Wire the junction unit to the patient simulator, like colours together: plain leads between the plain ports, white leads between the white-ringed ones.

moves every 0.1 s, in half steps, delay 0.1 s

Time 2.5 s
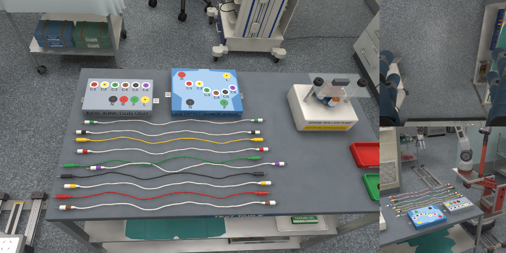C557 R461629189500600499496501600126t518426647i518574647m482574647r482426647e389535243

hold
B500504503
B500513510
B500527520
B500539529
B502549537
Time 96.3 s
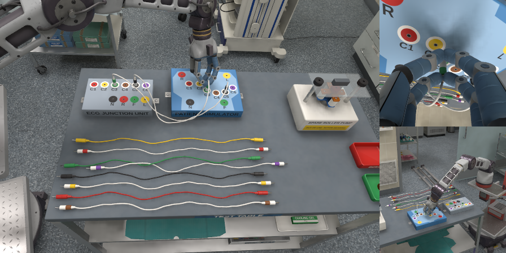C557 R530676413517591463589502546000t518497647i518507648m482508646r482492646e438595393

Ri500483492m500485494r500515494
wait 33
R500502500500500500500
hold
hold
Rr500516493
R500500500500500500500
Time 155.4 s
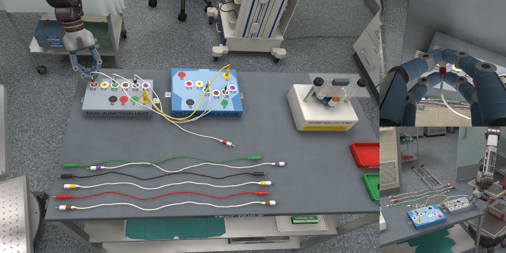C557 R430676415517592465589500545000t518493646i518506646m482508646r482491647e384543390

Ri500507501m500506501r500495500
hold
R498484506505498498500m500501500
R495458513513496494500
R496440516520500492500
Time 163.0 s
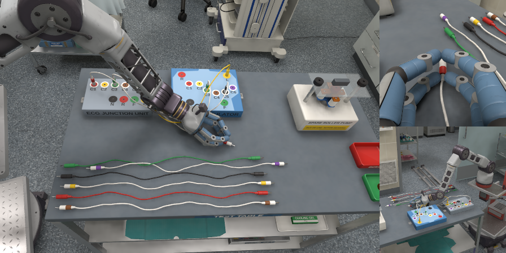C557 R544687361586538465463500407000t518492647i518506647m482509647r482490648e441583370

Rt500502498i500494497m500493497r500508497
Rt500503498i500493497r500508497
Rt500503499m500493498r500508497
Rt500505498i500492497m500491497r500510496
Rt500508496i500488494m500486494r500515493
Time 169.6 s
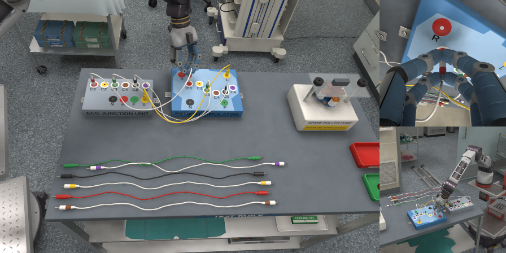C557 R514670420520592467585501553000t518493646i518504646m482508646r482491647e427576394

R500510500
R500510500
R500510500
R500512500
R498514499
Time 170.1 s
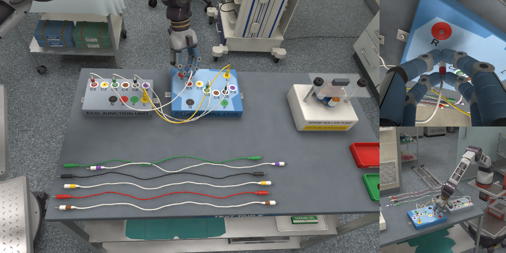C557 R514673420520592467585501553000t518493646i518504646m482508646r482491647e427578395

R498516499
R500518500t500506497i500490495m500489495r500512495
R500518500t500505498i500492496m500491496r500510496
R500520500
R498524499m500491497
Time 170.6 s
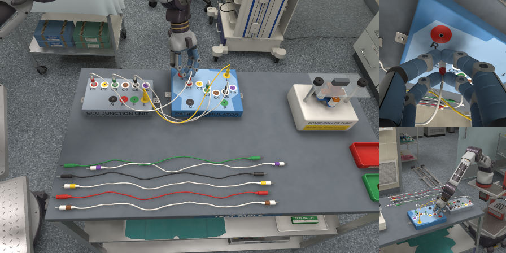C557 R514675420521592466585501553000t518492646i518504646m482508646r482491646e428578395

R499526497
R499524497
hold
hold
R502502501500500500500
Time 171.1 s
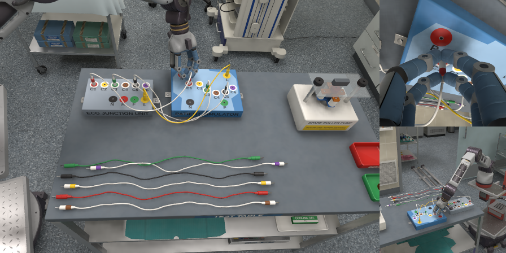C557 R514676420521592466585501553000t518492646i518504646m482508646r482491646e428579396

hold
R500504500r500511496
Rt500506497i500490495m500490496r500513495
Rt500507497i500489495m500488495r500514495
R500500500500500500500t500505498i500492496m500491496r500511496
hold
Rt500506498i500491496m500490496r500512495
Rt500507497i500490495m500489495r500513494
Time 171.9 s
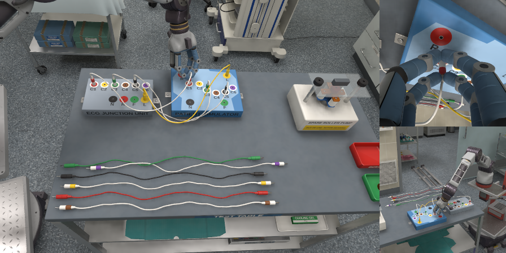C557 R514676420521591466585501553000t518492646i518504646m482508646r482491647e428579396

Rt500506497i500491496m500490496r500512495
Rt500499499i500500498m500498498r500503497
Rt500489500i500513500m500510500r500491499
Rt500485501i500519501m500515501r500486500
Rt500487501i500517501m500515501r500485501
Rm500509500r500492500
Rr500497500
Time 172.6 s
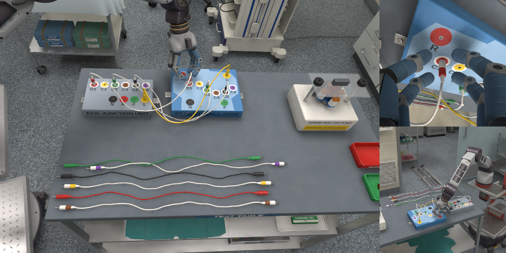C557 R514676420521592466585501553028t518478647i518521647m482522647r482477647e428579396

Rm500501500
R497492503502500501500
R488474508504496501500
R479450511504492501500
R466426505502486507500
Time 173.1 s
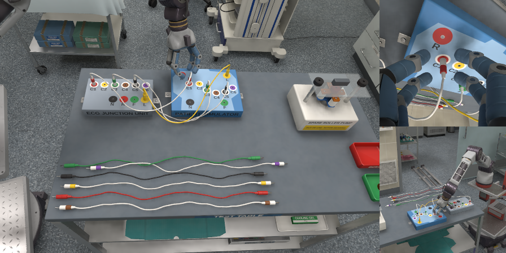C557 R512672421521592468584500555031t518476647i518523646m482524647r482476646e427577395

R455418488498480516500
R449432460495480524500
R449456436495482530500
R451474426496484533500
R452486422498486535500
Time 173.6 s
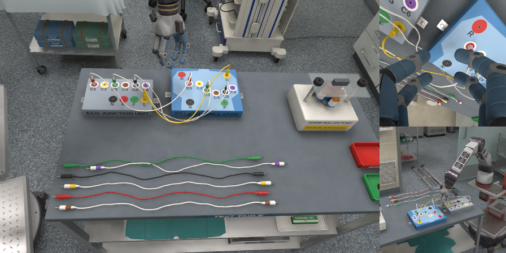C557 R499655412509594468571517568031t518476647i518524646m482524647r482476646e418562388

R454492423498486535500
R456496422499488536500
R458498423504490536500
R460500423506490536500
R458498425508490535500
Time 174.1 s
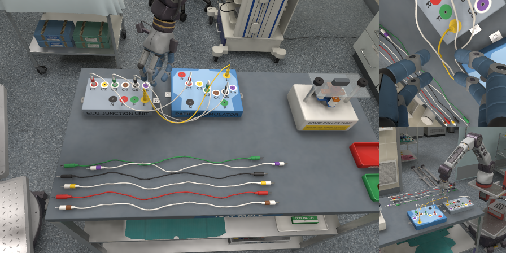C557 R486654390481593468553537576031t518476647i518524646m482524647r482476646e418557377

R459500425511492534500
R461502426513494535500
R463504427515496533500
R463504427518498532500
R464504429520498531500
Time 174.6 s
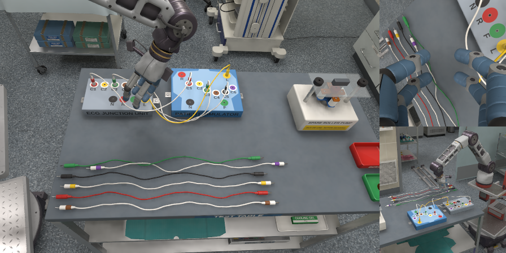C557 R475654370454586477536541584031t518476647i518524646m482524647r482476646e421556366

R466508430520500531500
R467512432523502530500
R468518437524502526500
R469520439525502524500
R472524443527504525500
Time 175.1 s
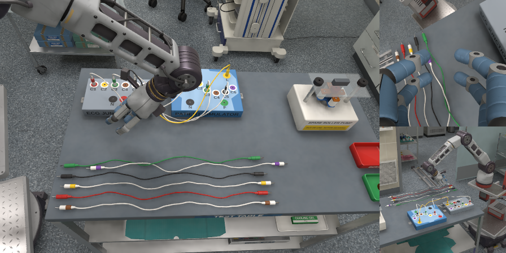C557 R465657352432574495526530592031t518476647i518524646m482524647r482476646e427559352

R473530445527506525500
R476534450528506523500
R476538455528506521500
R479544460529506519500
R479554464529508519500
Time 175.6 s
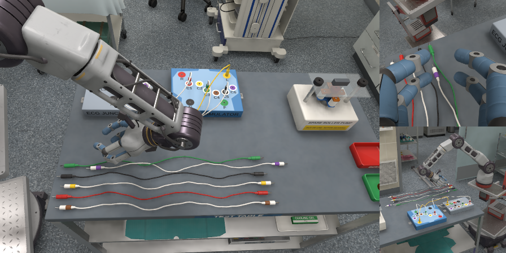C557 R457665338418555516526511596031t518476647i518524646m482524647r482476646e435569338

R480572469524508522500
R480580478518506521500
R487568489509502516500
R493544495504500508500
R496522499499500502500
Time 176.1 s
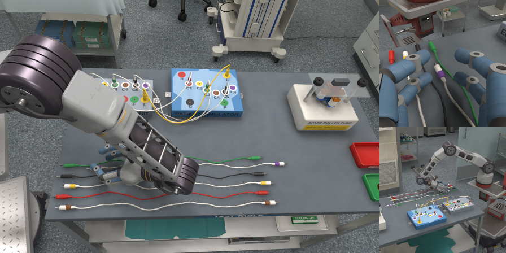C557 R453683333411536529531499595031t518476647i518524646m482524647r482476646e446588328

hold
hold
R500498500500500500500
R498500499500502500500
R495500496500508500500
R492500493498514499500
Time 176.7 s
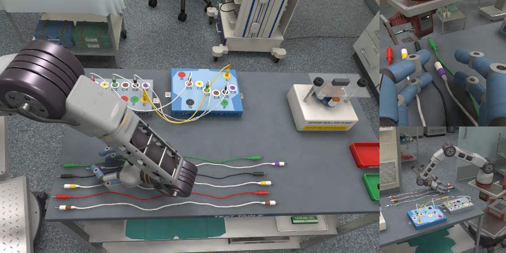C557 R452684332412536530532500595031t518476647i518524646m482524647r482476646e446590327

R490500492499516497500
R492502493499514497500
R496506494501508498500
R498510499
R498510499
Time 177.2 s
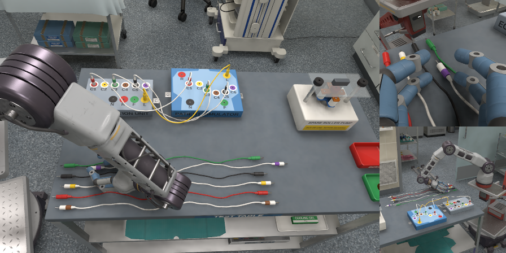C557 R450685331416538539542500591031t518476647i518524646m482524647r482476646e444589322

R500510500
R500510500
R500512500
R500512500
R500500500
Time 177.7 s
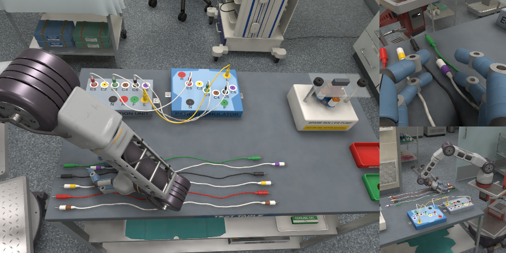C557 R450688331416537539542500591031t518476647i518524646m482524647r482476646e445591322

hold
hold
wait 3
Rt500501500m500499500
Rt500504500i500497500m500496500r500504500
Rt500505500i500495500m500495500r500505500
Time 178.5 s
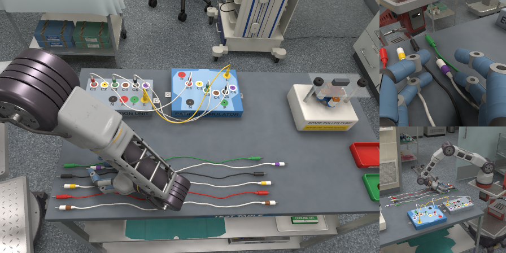C557 R450688331416538539542500591031t518477647i518523646m482523647r482476646e445591322

R500502500t500505500m500495500
Rt500505500i500495500m500495500r500505500
Rt500505500i500495500m500494500r500505500
Rt500505500i500495500m500494500r500506500
Rt500505500i500495500m500494500r500506500
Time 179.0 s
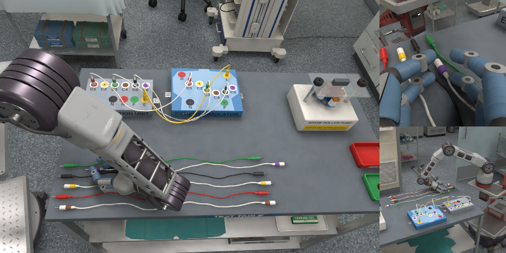C557 R450688331416538539542500591015t518485647i518516646m482516647r482481647e445591322

Rt500505500i500495500m500494500r500506500
Rt500505500i500495500m500494499r500507499
Rt500505500i500495500m500494499r500507499
Rt500505500i500495500m500494500r500507499
R500502500500502500500t500505500i500495500m500499500r500507499
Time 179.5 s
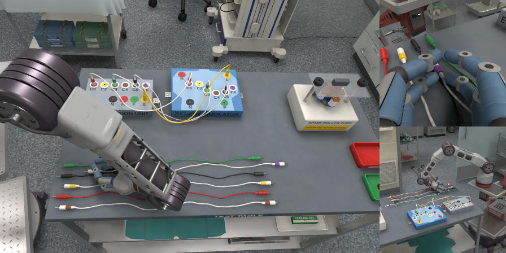C557 R450688331416538539542500591000t518493647i518509647m482509647r482486648e445591322

Rt500505500i500495500m500501500r500507499
R500502500500500500500t500505499i500494499r500508499
Rt500505499i500492499r500508499
Rt500504498i500495498m500497499r500504498
Rt500508496i500490495m500490496r500509495
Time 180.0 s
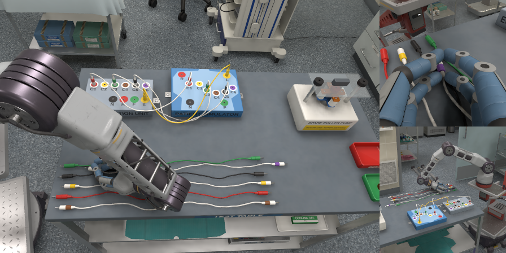C557 R450688331416537539542500591000t518495648i518508649m482510647r482491648e445591322

Rt500512494i500484492m500485494r500514493
Rt500513494i500482491m500484493r500516492
Rr500516493
hold
hold
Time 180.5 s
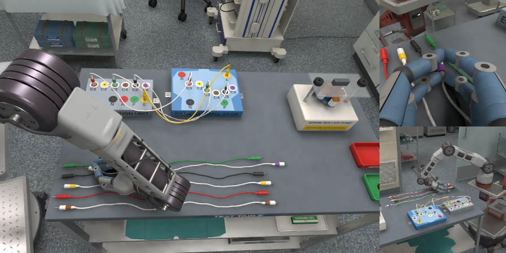C557 R450688331416537539542500591000t518497647i518508648m482508647r482491647e445591322

hold
hold
hold
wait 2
R499494502
R499488502
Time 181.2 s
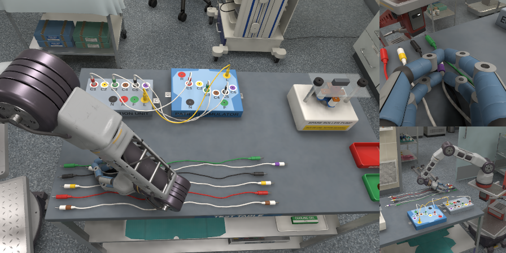C557 R450688331416537539542500591000t518497647i518508648m482508647r482491647e445591322

R500480500t500511495i500484493m500487495r500514494
R501476498t500508496i500487494m500490496r500511495
R500474500
R500476500
R500484500
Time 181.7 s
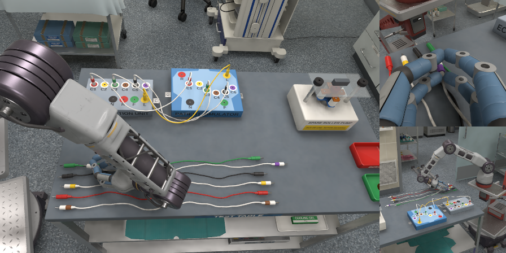C557 R450682331416538539542500591000t518497647i518508648m482508647r482491647e443587322

Rt500509496
hold
R500500500
hold
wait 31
R507482505500498496500
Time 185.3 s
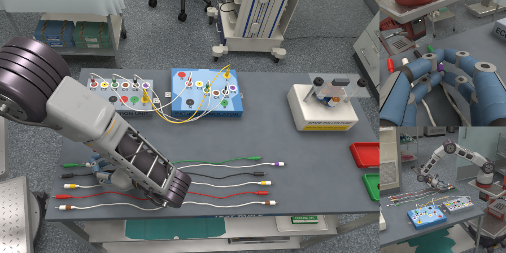C557 R450680331416537539542500591000t518497647i518508648m482508647r482491647e443585323

R514464509497496490500
R517448523488492487500
R520442537478490483500
R516448544472490483500
R513464541470490484500
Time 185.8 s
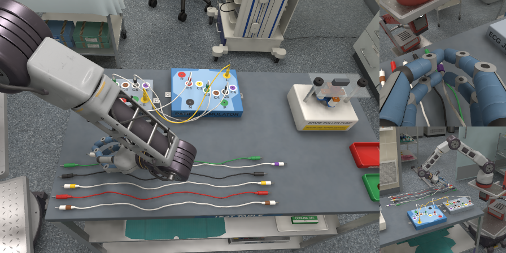C557 R454669337419551529537506593000t518497647i518508648m482508647r482491647e438575330

R509472540468492484500
R506472541468492484500
R506474543468494482500
R507478545469494480500
R504476546470494478500
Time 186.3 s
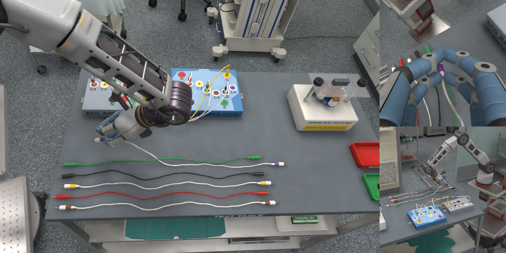C557 R457662347428569505533528590000t518497647i518508648m482508647r482491647e429561344

R504478546472496477500
R503478548475496476500
R505480549476496474500
R506482551476498472500
R506482551479500471500
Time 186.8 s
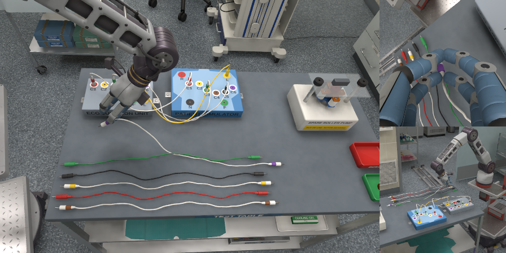C557 R459656360446583483538542582000t518497647i518508648m482508647r482491647e417551357

R506482553480500467500
R506484553483500466500
R510486555487500467500
R511486555489502466500
R511486557492504465500
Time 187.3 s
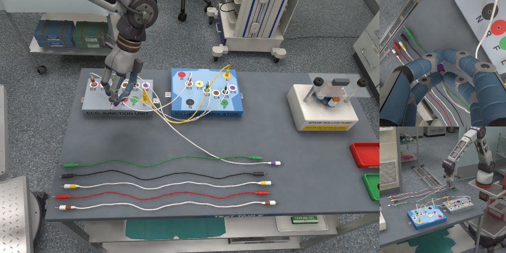C557 R462652375473591469551541576000t518497647i518508648m482508647r482491647e405544366

R512490560494504464500
R516492561497504463500
R516492561501506464500
R517494564504508465500
R520500567507508464500
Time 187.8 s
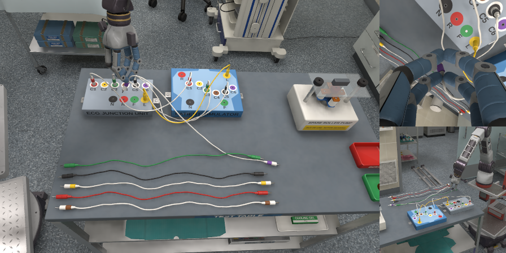C557 R466649392504594467566522571000t518497647i518508648m482508647r482491647e395541371

R521506570509508465500
R523514570512510468500
R526538569508506477500
R523560564504502489500
R514562542501500498500
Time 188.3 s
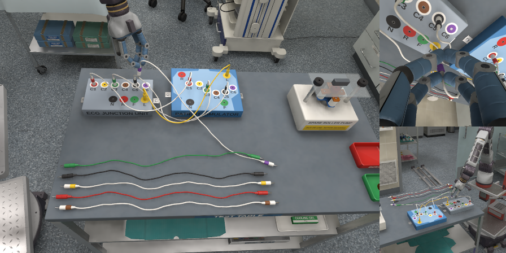C557 R473655411526593473574499567000t518497647i518508648m482508647r482491647e393542379

R505548517499500504500
R501526503
R502508501
R500500500
hold
hold
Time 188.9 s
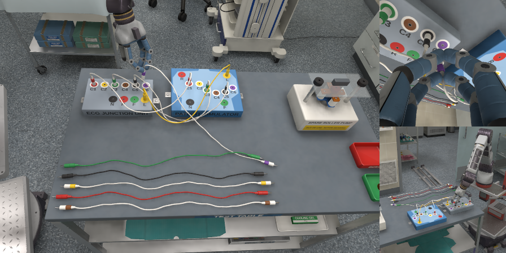C557 R474664415525593473574500567000t518497647i518508648m482508647r482491647e400548385

hold
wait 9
R501504498503500491500
R499508497508500479500
R496508499509500476500
R498508499508500477500
